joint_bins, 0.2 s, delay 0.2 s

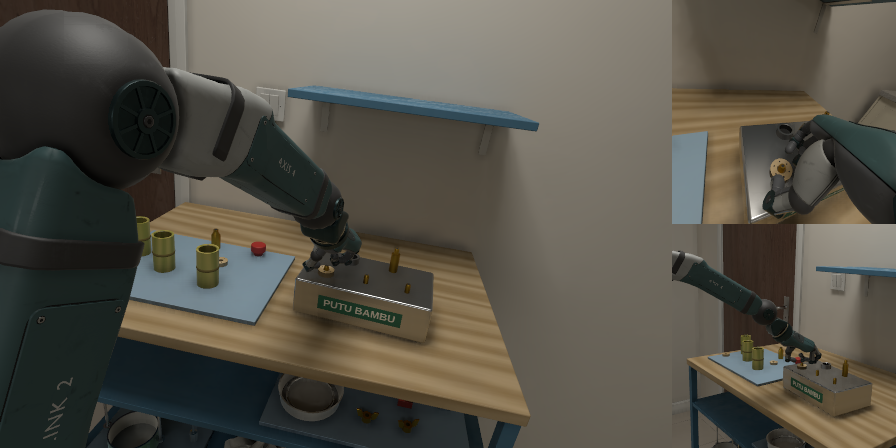R joints -4 14 106 16 40, 651 72 93, 19 40 -90, 89 -45 -2, 22, tips 16 21 107, 17 73 108, 6 43 73. Torso joints 477. Camera 39 -225 458, 84 39 -37, 46 -88 12

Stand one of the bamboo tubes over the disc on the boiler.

128 126 126 132 128 60 128 128 128 128 128 128 128 128 128 128
